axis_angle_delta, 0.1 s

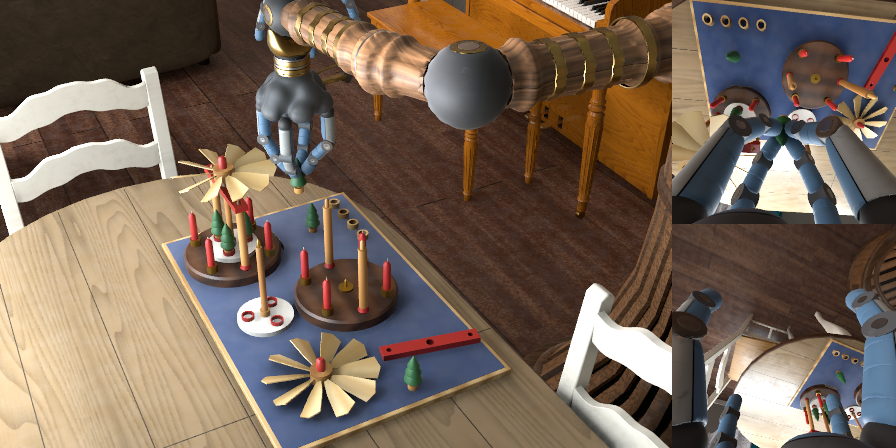R 685 -493 310, 0 0 -100, 0 100 0, 195, tips 0 -110 179, 109 0 179, 0 109 179, -109 0 179. L 729 27 271, 0 0 -100, -95 31 -1, 14, tips 0 15 178, 17 0 178, 0 -19 179, -17 0 178. Camera 733 1381 1055, -4 -83 -56, -100 7 -3

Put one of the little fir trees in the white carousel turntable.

right position: 0.0 0.0 0.0; rotation: -0.79 -0.61 -0.02 0.1
left position: 2.0 4.6 2.0; rotation: 0.01 0.02 1.00 4.5; gripper: 0.0; thumb: 0.0 -0.7 -0.4; index: -1.1 -0.1 -0.6; middle: 0.0 1.2 -0.6; ring: 1.1 0.0 -0.6
